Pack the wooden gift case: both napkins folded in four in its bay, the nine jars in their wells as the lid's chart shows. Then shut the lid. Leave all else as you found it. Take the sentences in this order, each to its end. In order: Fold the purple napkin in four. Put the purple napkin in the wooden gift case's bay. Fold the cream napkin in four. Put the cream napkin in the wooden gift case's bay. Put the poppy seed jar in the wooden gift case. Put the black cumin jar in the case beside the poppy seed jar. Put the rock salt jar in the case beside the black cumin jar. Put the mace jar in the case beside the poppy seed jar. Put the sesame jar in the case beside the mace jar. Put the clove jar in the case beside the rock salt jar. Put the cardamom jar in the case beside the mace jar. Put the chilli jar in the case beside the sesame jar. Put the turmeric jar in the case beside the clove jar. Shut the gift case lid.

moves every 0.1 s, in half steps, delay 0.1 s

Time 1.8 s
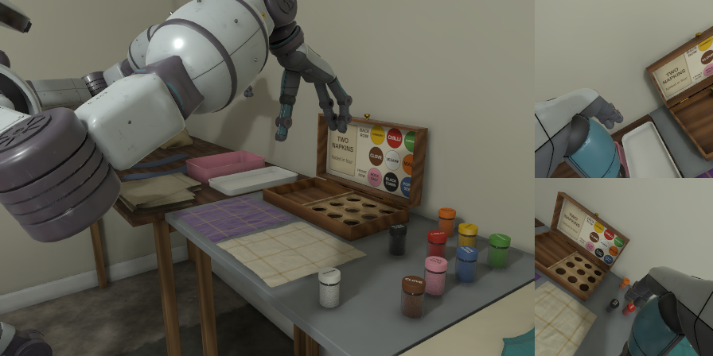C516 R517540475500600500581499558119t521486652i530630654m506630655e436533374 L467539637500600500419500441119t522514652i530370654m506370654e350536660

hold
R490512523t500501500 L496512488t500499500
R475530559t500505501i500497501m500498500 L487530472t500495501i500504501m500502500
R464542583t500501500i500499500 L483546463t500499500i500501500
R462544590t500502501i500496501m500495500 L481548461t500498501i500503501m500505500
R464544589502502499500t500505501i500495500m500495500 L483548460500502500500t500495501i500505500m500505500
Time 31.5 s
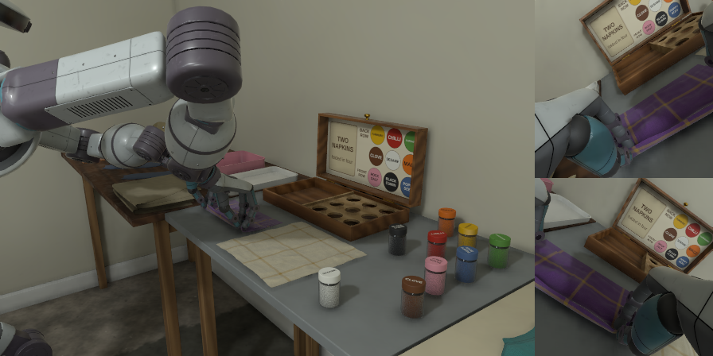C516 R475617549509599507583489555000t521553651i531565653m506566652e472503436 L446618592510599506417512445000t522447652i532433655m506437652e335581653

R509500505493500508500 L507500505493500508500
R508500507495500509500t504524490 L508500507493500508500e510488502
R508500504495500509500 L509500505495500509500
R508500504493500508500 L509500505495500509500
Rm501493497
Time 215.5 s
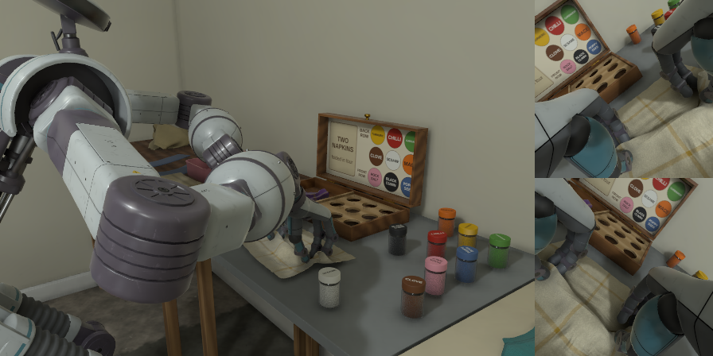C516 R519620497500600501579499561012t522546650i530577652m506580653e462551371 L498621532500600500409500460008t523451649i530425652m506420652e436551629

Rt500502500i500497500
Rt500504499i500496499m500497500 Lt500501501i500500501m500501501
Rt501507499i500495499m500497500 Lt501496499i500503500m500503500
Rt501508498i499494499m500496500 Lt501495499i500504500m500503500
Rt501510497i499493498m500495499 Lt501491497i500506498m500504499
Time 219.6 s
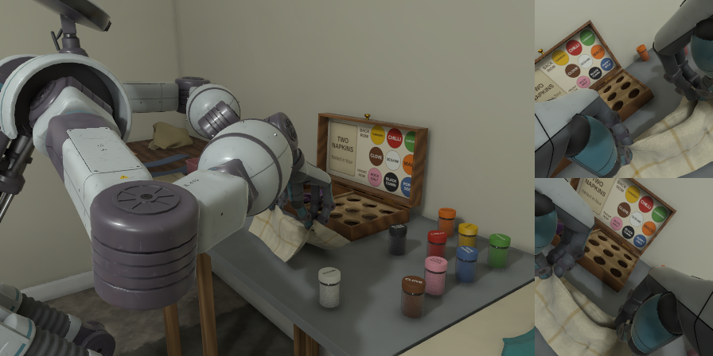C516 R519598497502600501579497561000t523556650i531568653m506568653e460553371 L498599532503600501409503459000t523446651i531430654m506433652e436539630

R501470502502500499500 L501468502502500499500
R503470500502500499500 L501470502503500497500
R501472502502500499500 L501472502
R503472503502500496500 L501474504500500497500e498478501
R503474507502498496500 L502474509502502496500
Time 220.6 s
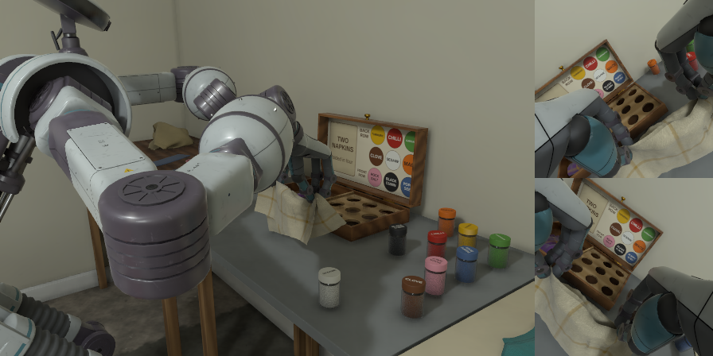C516 R521584502507600506578490561000t523556650i531568653m506568653e464550372 L499585538509600504409509460000t523446651i531430654m506433652e434530634

R507480531503498495500 L507478531502502496500
R508482532 L506480533501500494500
R507482531503500497500 L507482531501500494500e479482522
R504488520503500497500 L505490522e486484514
L502496509502500499500e497496503
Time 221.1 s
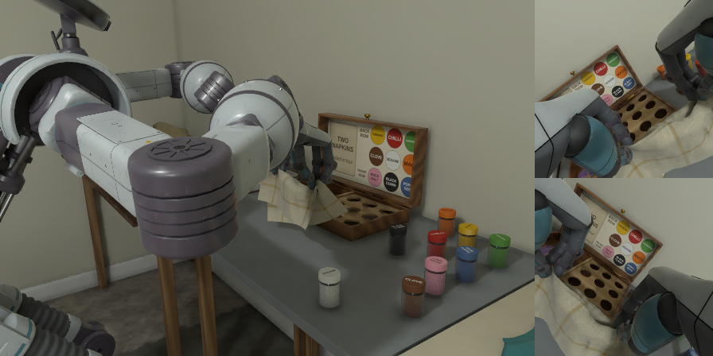C516 R522579510510599508577487562000t523556650i531568653m506568653e472541376 L501579546513599505409514461000t523446651i531430654m506433652e429526640

R502500499 Le502504499
hold
hold
hold
hold
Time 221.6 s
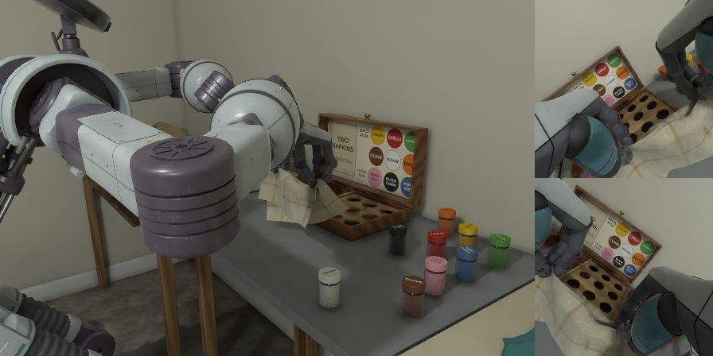C516 R523578511511599509577486562000t523556650i531568653m506568653e472541376 L501579546513599505409514461000t523446651i531430654m506433652e428526641

hold
hold
hold
hold
hold
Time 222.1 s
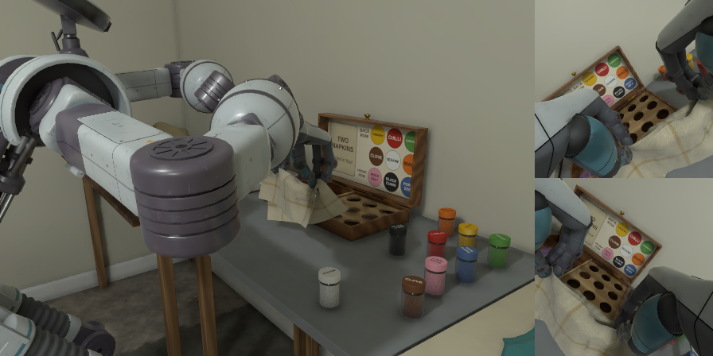C516 R523578511511599509577486562000t523556650i531568653m506568653e472541376 L501579546513599505409514461000t523446651i531430654m506433652e428526641

hold
hold
hold
hold
hold
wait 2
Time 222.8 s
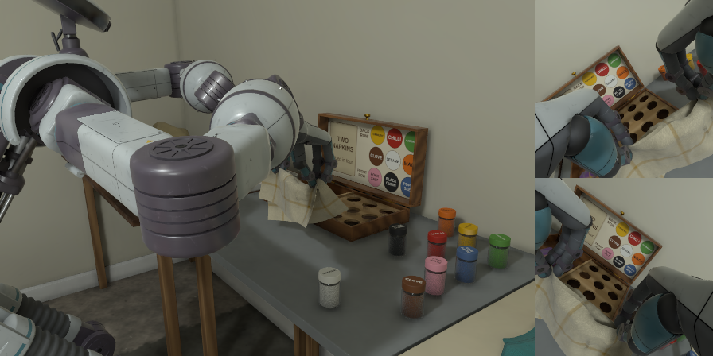C516 R523578511511599509577486562000t523556650i531568653m506568653e472541376 L501579546513599505409514461000t523446651i531430654m506433652e428526641

R497500513502494499500 L499500511502506499500
R497500525500490497500 L497500525502510496500
R496500534500486497500 L495500535502512496500
R497502538503486497500 L495502538501514494500
R497502538505484496500 L497502538501514494500e453496543
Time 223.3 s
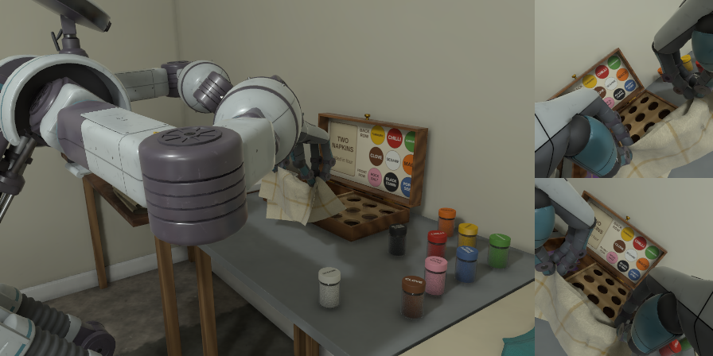C516 R522579516512599510572485568000t523556650i531568653m506568653e476535379 L500579551516599506407517468000t523446651i531430654m506433652e421527647

R497502538505484496500 L497500538501514494500e450498543
R496500539503484497500 L496498539501516494500e446502544
R494500543503482497500 L496502542501516494500e444508542
R494500546506482498500 L497502547502518493500e440508543
R497502547506482498500 L497502547501518492500i498518492e434508546
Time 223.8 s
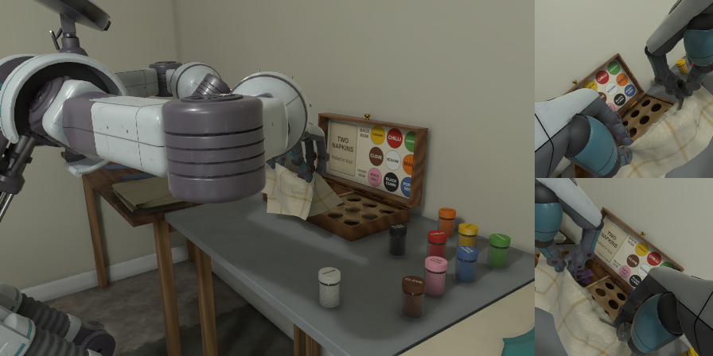C516 R521579527513598515560480577000t523556650i531568653m506568653e483525384 L500579561521598504404522482000t523446651i532430654m506433652e408527658

R495502548506480498500 L495502548499518493500
R495500551505480496500 L495500548499518493500
R496500552505480496500 L496500549499520493500
R494502553506478498500e530464537 L497502551499520493500
R496502555506478498500e531466542 L497502554499520493500
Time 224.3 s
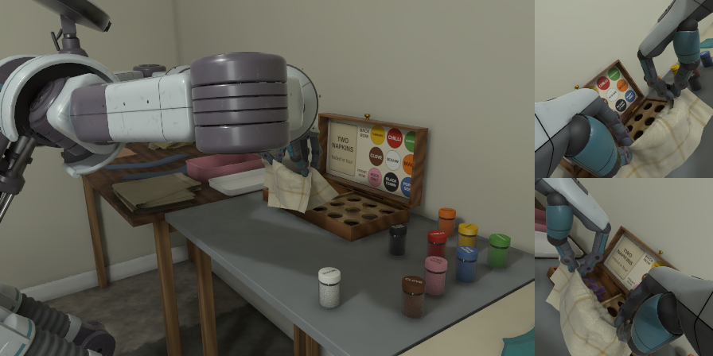C516 R520579539512597521547476585000t523556650i531568653m506568653e489516392 L499580572528596501404528497000t523446651i532430654m506433652e393529667

R496502555506478498500e532466546 L496502552498520491500
R496502555506478498500 L496500552498520491500
R495500558507478499500 L497500554498520491500e431496523
R495502558507478499500 L497502554498522491500e431492520
R494500559507478499500 L497502554498522491500e436488516
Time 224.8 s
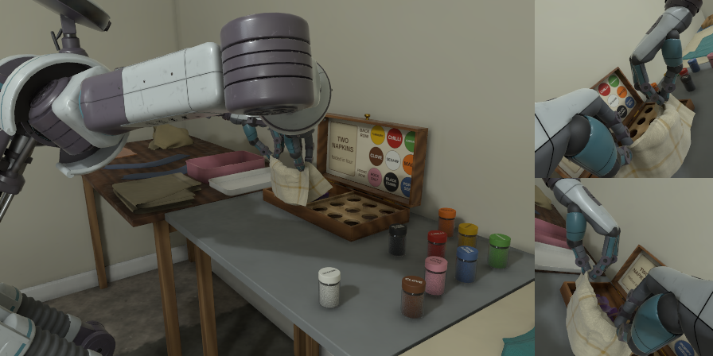C516 R518580556508595529527470592000t523556650i531568653m506568653e499505407 L498580587535594494408535516000t523446651i532430654m506433652e371529675

R494500559507478499500 L498502555497522493500
R493506558507478499500 L499504552497520493500
R495502551506480498500e517440571 L501500546497518493500
R497500541504484499500e512450562 L498500535496514495500
R501500536503488500500e516498536 L497500531497512497500
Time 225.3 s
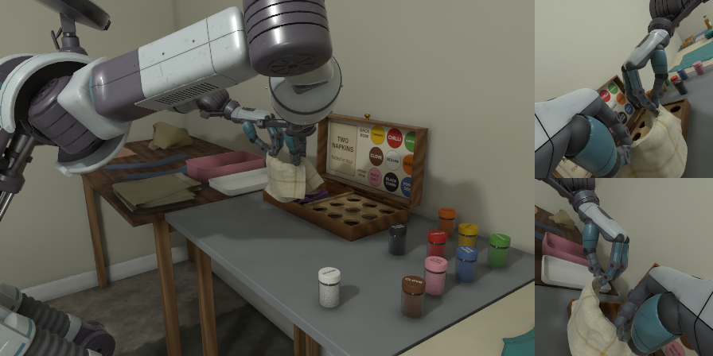C516 R516580570504594534509465593000t523556650i531568653m506568653e504493422 L498580599539591486414541530000t522446651i532430654m506433652e361525677

R498498532503488500500e521540514 L500498526499512496500
R499502524503490500500e520556502 L502502522500510497500
R498502523506490501500e515546503 L502502522499508498500
R498502523506490501500e515544506 L498502523499508498500e499464493
R496500524503490500500e515538509 L498500523499508498500e495488497
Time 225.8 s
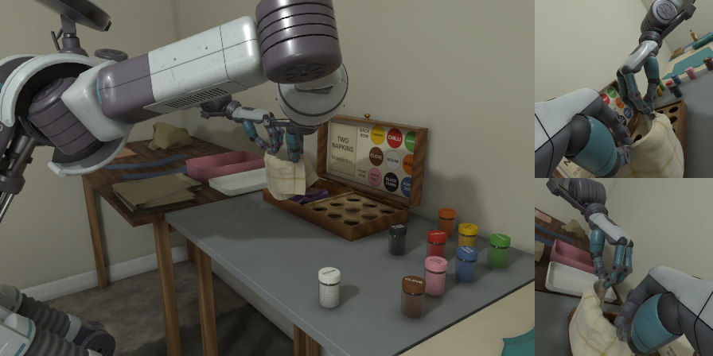C516 R516580578500593537500463593000t523556650i531568653m506568653e509499428 L498581605540590481419545538000t522446651i532430654m506433652e358514677

R496500527503490500500e514538511 L500502523499508498500e488530504
R495500532504490499500e516538520 L503500526497510497500e477576513
R498502535506488501500e518540522 L501502530496512495500e470598514
R497502541504486502500e520546528 L499502534496514495500e474594509
R495502548504482502500 L499502540498516494500e477594503
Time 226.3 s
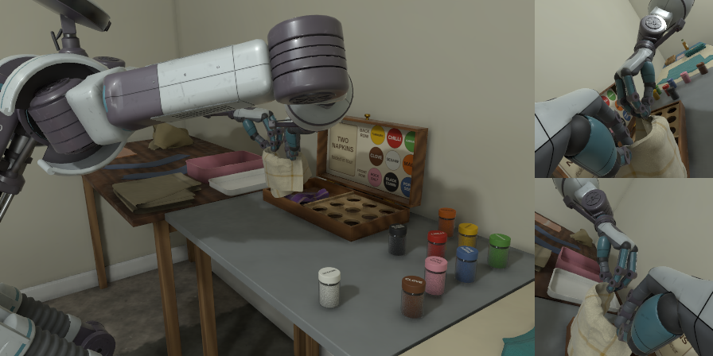C516 R515580586495592540490460591000t523556650i531568653m506568653e514511434 L498580612541588475424548545000t522446651i532431654m506433652e353529678

R493502555506480501500 L499502547497520493500e483594498
R495502558507480502500 L500504551494520492500
R494504559507478502500 L502504550494520492500
R494504559507478502500 L501504546495520494500
R494502556507480502500 L501502543496520495500
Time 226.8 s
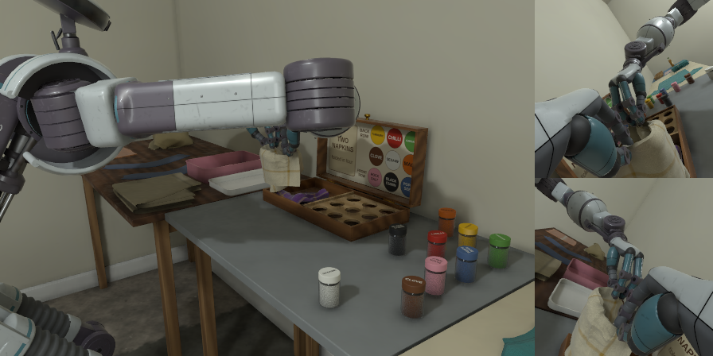C516 R513580599488590542475456587000t522557650i531568653m506568653e518524444 L498581623541585466435553554000t522446651i532431654m506433652e351546678

R493500555507482502500 L501500543493518495500
R494502553507482502500 L503500542493518495500
R493502552504482502500 L501502540495518497500
R495502551504482502500 L503502539496516495500e528532490
R496500549504484502500 L502504537495514497500e530534489
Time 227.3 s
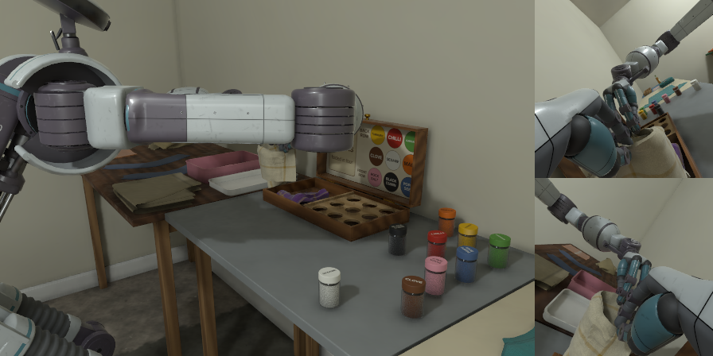C516 R511580615478587543460451578000t522557650i531568653m506568653e522536464 L498581635538580454449559562000t522446651i532431654m506433652e357557675

R494504546504484502500 L502504534496514498500e531532488
R495500545504486502500 L504500533496514498500e536528487
R496502542504486502500 L502502532496514498500e536522487
R496500539504486502500 L503502529497514497500e534514488
R495502535504488502500 L502500524499512498500e530510489
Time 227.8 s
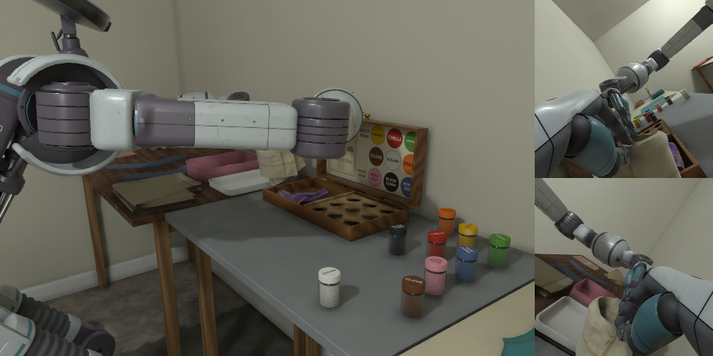C516 R509581626471586543451448570000t522557650i531568653m506568653e521541477 L498581643534578447458563565000t522446651i532431654m506433652e364563672

R498502520 L501504514
L501500504498502501500
hold
hold
hold
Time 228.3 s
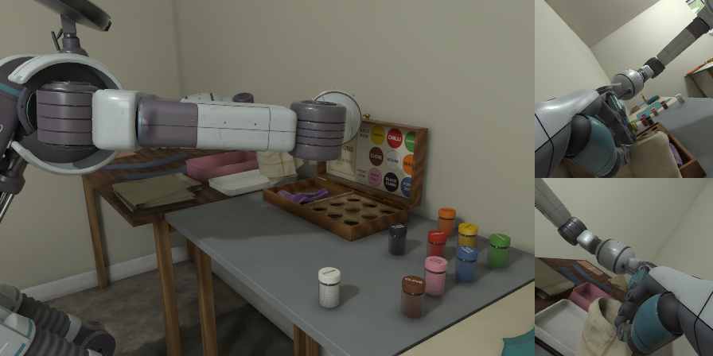C516 R508581630468585543448447567000t522557650i531568653m506568653e521544483 L499581646532577444462564566000t522446651i532431654m506433652e368565671

hold
hold
hold
hold
hold
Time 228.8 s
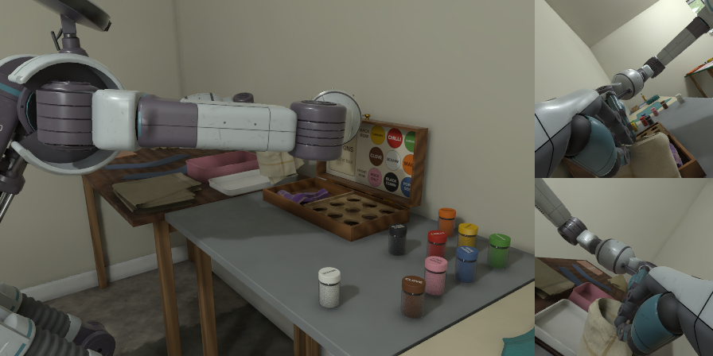C516 R509581631468585542448447567000t522557650i531568653m506568653e521544483 L499581646532577444462564566000t522446651i532431654m506433652e368565671

hold
hold
hold
hold
hold
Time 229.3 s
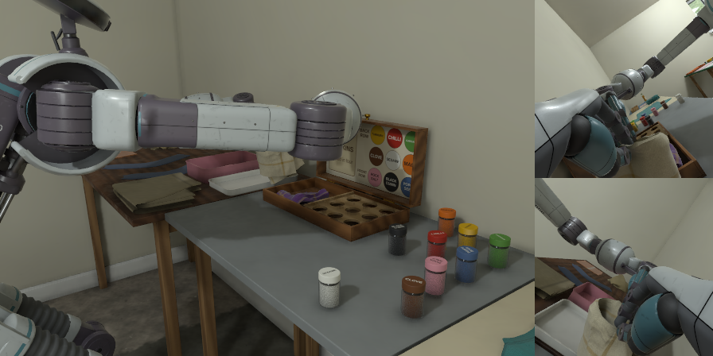C516 R509581631468585543448447567000t522557650i531568653m506568653e521544483 L499581646532577444462564566000t522446651i532431654m506433652e368565671

hold
hold
hold
hold
hold
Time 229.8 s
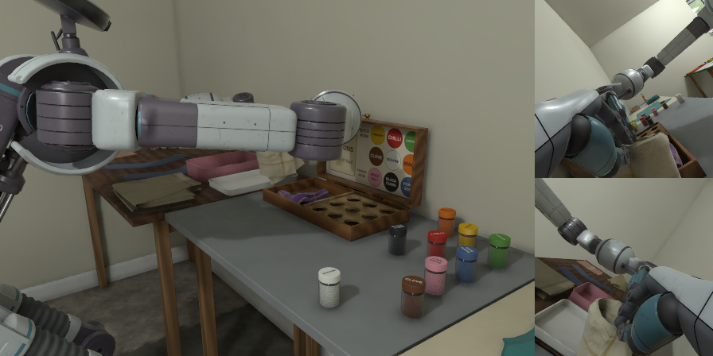C516 R508581631468585543448447567000t522557650i531568653m506568653e521544483 L499581646532577444462564566000t522446651i532431654m506433652e368565671

R498514501 L498514501
R497528503 L498528501
R498536504e499508508 L498536501
R500532503e500502510 L501530502
R500526500e501500507 L500526500
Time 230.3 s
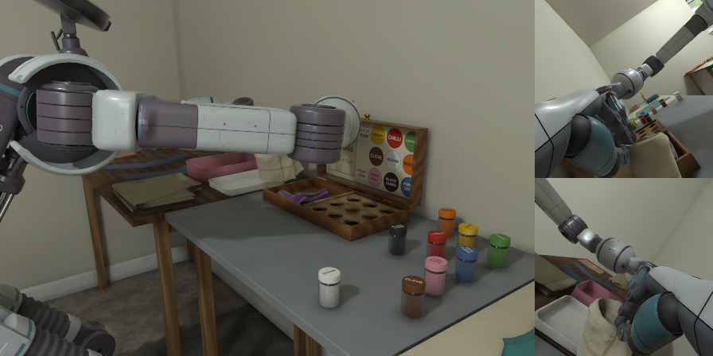C516 R508587631467585542448447567000t522557650i531568653m506568653e521545484 L498587646532577444462564566000t522446651i532431654m506433652e368568670

R502526499e500502503 L499522498
R503522495499500498500 L502520496
R505520491 L507516492499500498500
R510518484497500500500 L513514484
R516516479e502496490 L516512479
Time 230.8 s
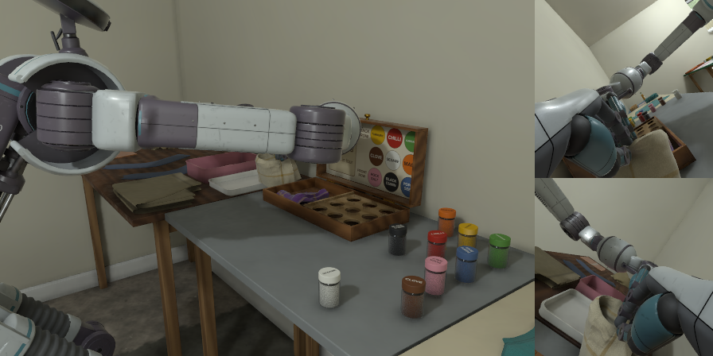C516 R509593629468585541448448567000t522557650i531568653m506568653e521546483 L499592645532576443462565566000t522446651i532431654m506433652e369570669

R518514478499500498500 L517512476499500498500
R517514476 L515512477
R514516479499500498500 L515512477e511520488
R515514480497500500500 L515510480499500498500t503477490e513524487
R515514480496500498500 L515510480e511520488
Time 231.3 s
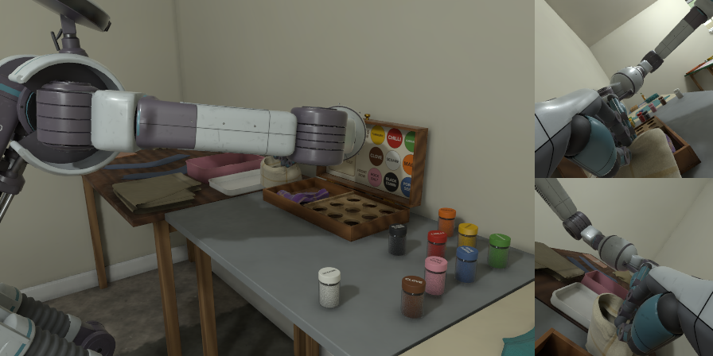C516 R514597623469586540448449568000t522557650i531568653m506568653e521546479 L504595638533575443463566565000t522446651i532431654m506433653e372575666

R515514480 L515510483
R513514481497500497500 L515508480499500498500m500506497
R515516480 L515508480
R516514482496500498500 L515508480
R516516479e501492492 L516506479
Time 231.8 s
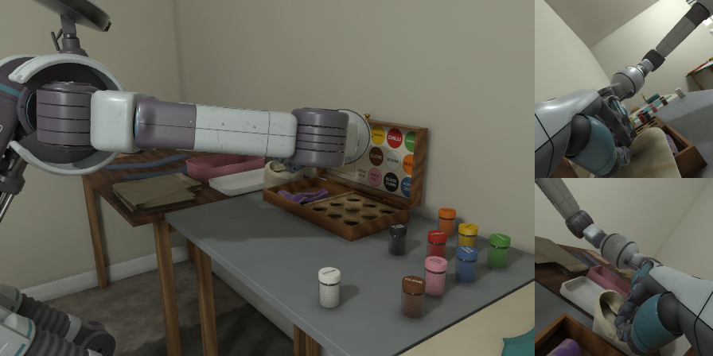C516 R518601618470588538447452569000t522557650i531568653m506568653e521546476 L508597633533574442463567565000t522446651i532431654m506433653e375578664

R515514480497498497500 L516504479
R516514479497500497500 L516504479
R515514480496500498500 L516504479
R516514479 L516502479
R516512479499500498500 L516500479e513498497
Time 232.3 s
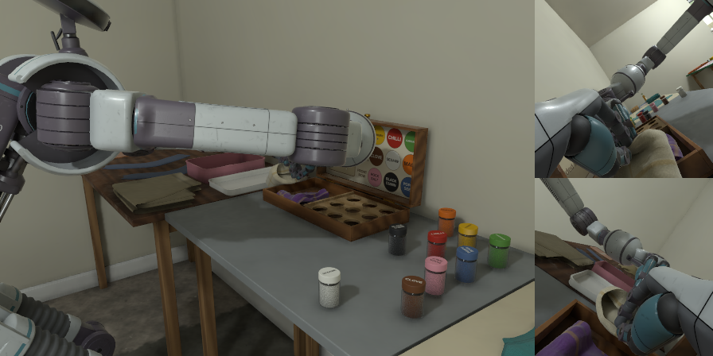C516 R522604613472589536446454570000t522557650i531568653m506568653e521545474 L512598628533575442463567565000t521446651i532431654m506433653e379579662

R516512479499500498500 L518498478e515498496
R516510479 L518498478e513500494
R516510479499500498500 L515498477e513500494
R510508487 L510500487
L503498495
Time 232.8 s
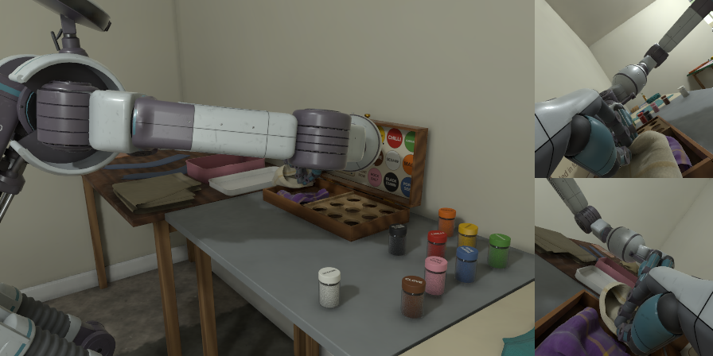C516 R526607608473589536445455571000t522557650i531568653m506568653e521546470 L516598623533575442463567565000t521446651i532431654m506433653e382578661

R500500500
L498500501
hold
R502500499 L502500499
R505504493 L507496489
R509508485e502494496 L515490480
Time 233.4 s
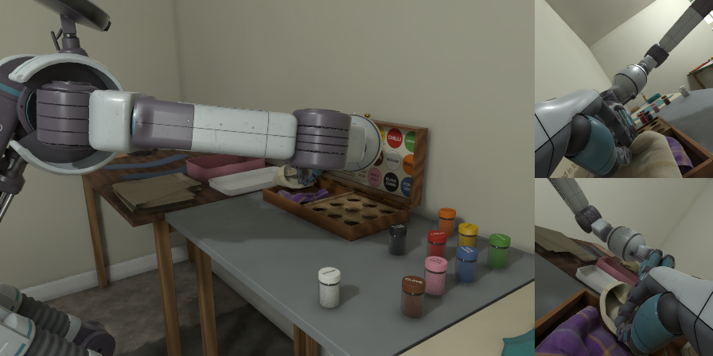C516 R526607608473590535445456571000t522557650i531568653m506568653e521546470 L516598623533574442463567565000t521446651i532431654m506433653e382579661

R512510480 L520488474
R515506480 L518490475
R513510481 L517492476
R512510483497500500500 L517492476
R512510483 L517492476
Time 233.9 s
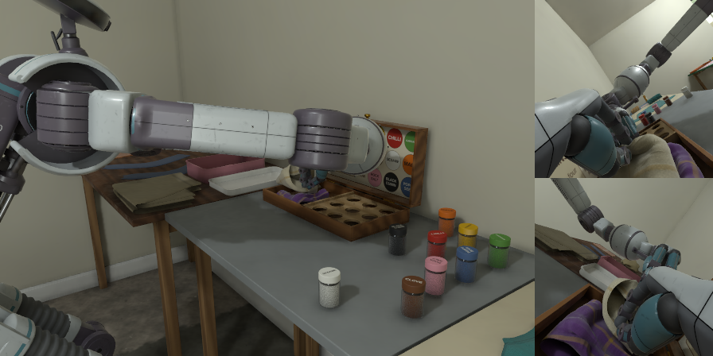C516 R529610603473590535445456571000t522557650i531568653m506568653e521546468 L521595616533575442463567565000t521446651i532431654m506433653e387578659

R512508483 L515492477e513494497
R512508483499500498500 L515492477e513492497
R512506483 L515492477e513496494
R512506483499500498500 L515494477e513498494
R511508481e501494492 L514496479
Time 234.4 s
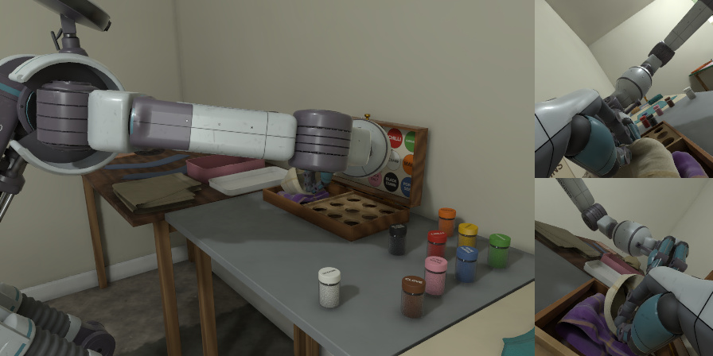C516 R532612598474590534445457571000t522557650i531568653m506568653e521546465 L525593610533575442463567565000t521446651i532431654m506433653e391577657

L508496488
R503500497 L502498496
hold
hold
hold
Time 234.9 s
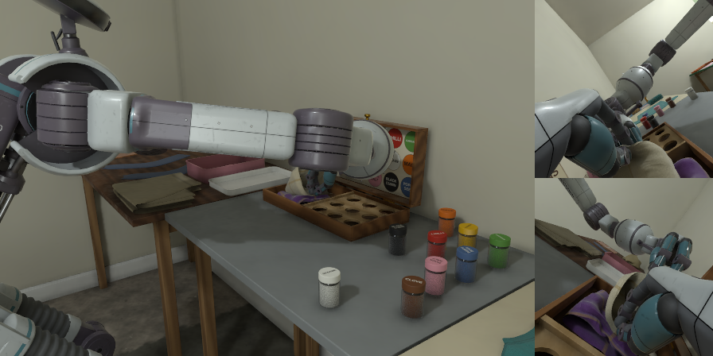C516 R534613596474590534445457572000t522557650i531568653m506568653e521545464 L526593608533575442463567565000t521446651i532431654m506433653e392577657

L500500500498500501500
R498492501 L498496504
R495476507501500502500 L492488512500500500500
R492464509 L487482516
R490462510503500503500 L485480517
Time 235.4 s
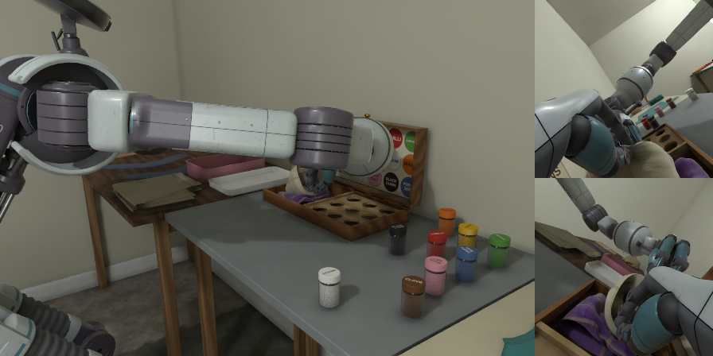C516 R533608597473590534445457571000t522557650i531568653m506568653e521544464 L525591610533574442463567565000t521446651i532431654m506433653e390576658

R490460510504500502500 L485480517501500502500
R492460512504500502500 L487480519
R492458512 L487480519
R489460512503500503500 L485482517
R489458512503500503500 L485480517503500500500
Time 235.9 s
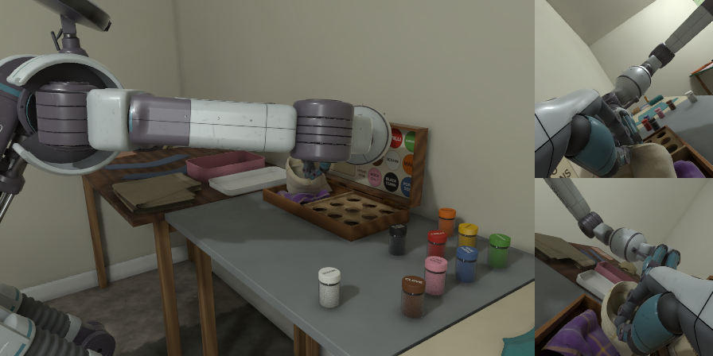C516 R530598600472589537446454570000t522557650i531568653m506568653e521540464 L521586614533575443462566565000t522446651i532431654m506433653e387574661

R489458512503500503500 L485480517e484478515
R489458512 L485478517503500503500e484476515
R487458513501500502500 L483480517503500503500
R489456514503502500500 L484480515504500502500
R489454514504502502500 L484480518504498502500
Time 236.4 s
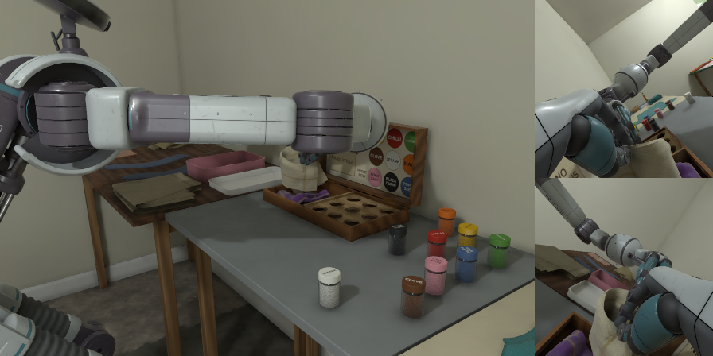C516 R527586604471588538447452570000t522557650i531568653m506568653e522535464 L517581619532577445461564567000t522446651i532431654m506433653e383569664

R486454514 L484480518
R486454514 L483480517501498502500
R488464504501504502500 L483486511504496502500
R490482485500512500500 L481494502505490503500
R492496468496518498500 L478500489505484503500
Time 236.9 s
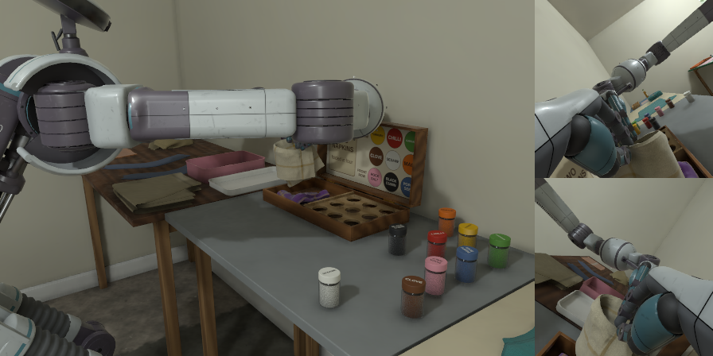C516 R524577605472587540450451571000t522557650i531568653m506568653e521531461 L513577623533580449457560567000t522446651i532431654m506433653e377566667

R493500462495520497500 L478500482505482503500e448482522
R488502463495520497500 L475500479507480505500e448476522
R487502464495522497500 L478500479507478505500e450472520
R485502463495524497500 L478502476508476507500
R484500461493524498500 L477502475506476508500
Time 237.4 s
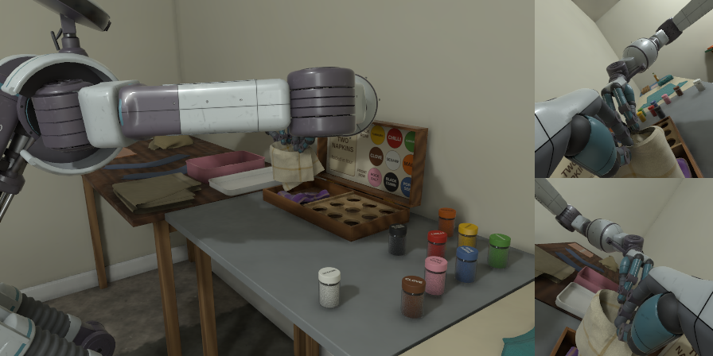C516 R522578597481589540463455581000t522557650i531568653m506568653e519526449 L508577618537584459444555562000t522446651i532431654m506433653e367562672

R483500460493526498500 L476500470506476508500
R483502460492528496500 L476502470506474508500
R483502460490528498500 L475500469506472508500
R483502460490528498500 L474502467506472508500
R481502464492526499500 L476502468506476508500
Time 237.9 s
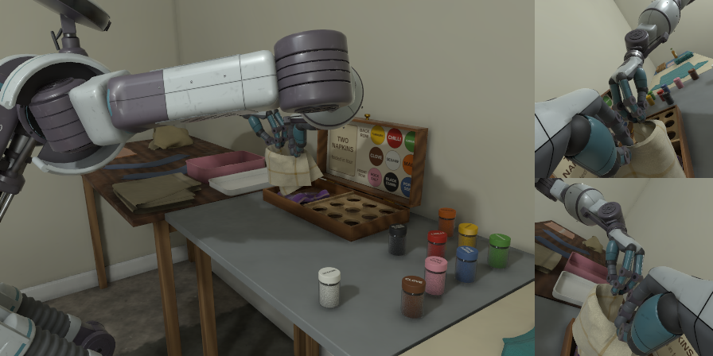C516 R517578585494593537486463592000t522557650i531568653m506568653e513508434 L501578610539589475425546547000t522446651i532430654m506433653e356545677

R482500468492524499500 L480502472505478509500
R485502471492522499500 L484502477503480507500
R484502474492520499500 L482502478503480507500
R485502471492520499500 L481502477503478510500
R486500470492522499500 L483502475503476510500
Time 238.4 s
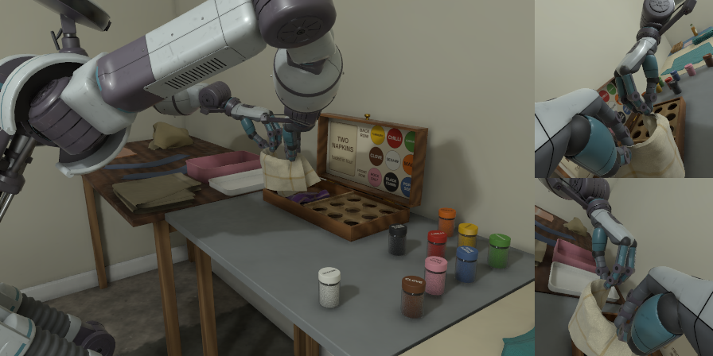C516 R513579578500595533503467595000t523557650i531568653m506568653e506485436 L496579605536592485415539535000t522446651i532430654m506433653e355539678

R487500464490526500500 L482502471503474510500
R484502461490530500500e420360598 L479502468503472510500
R484502461490530500500e435400568 L479502468503474510500
R485504463490526500500e457446530 L480504470503476510500
R488504466491522502500e475472505 L484502467503476510500
